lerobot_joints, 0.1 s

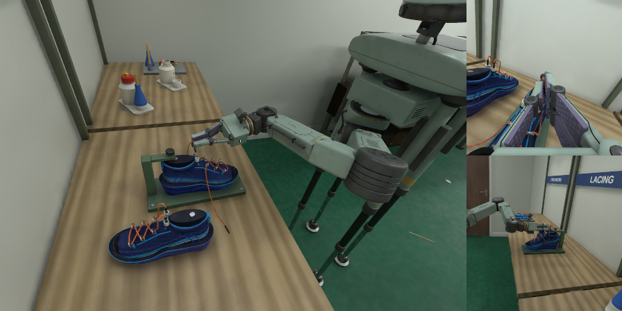R joints -41 107 90 136 163 95 -119, 764 -146 187, 100 3 -8, 5 -96 29, 2. Torso joints 602. Base. Camera 960 341 577, -43 -64 -64, -87 48 10
{"j1.pos": -41.3, "j2.pos": 106.8, "j3.pos": 89.9, "j4.pos": 136.3, "j5.pos": 162.6, "j6.pos": 94.5, "j7.pos": -119.2, "grip.pos": 1, "t1.pos": 602.5, "forward.pos": 0.0, "left.pos": 0.0, "turn_left.pos": 0.0}

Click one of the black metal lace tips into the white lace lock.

{"j1.pos": -41.3, "j2.pos": 106.6, "j3.pos": 90.0, "j4.pos": 136.3, "j5.pos": 162.6, "j6.pos": 94.5, "j7.pos": -119.3, "grip.pos": 0, "t1.pos": 602.5, "forward.pos": -0.2, "left.pos": 0.0, "turn_left.pos": 0.0}
